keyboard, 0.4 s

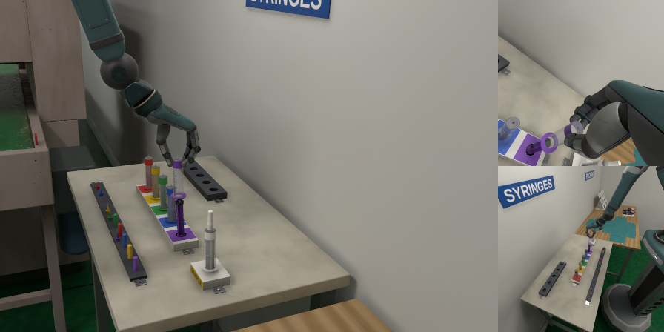R -144 389 1081, 3 100 -1, 97 -3 23, 15, tips 16 28 124, 24 58 125, 7 57 125. Base. Camera 597, 1 34 94, 100 -3 0

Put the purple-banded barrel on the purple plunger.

> d2 f10 k1 q1 x15
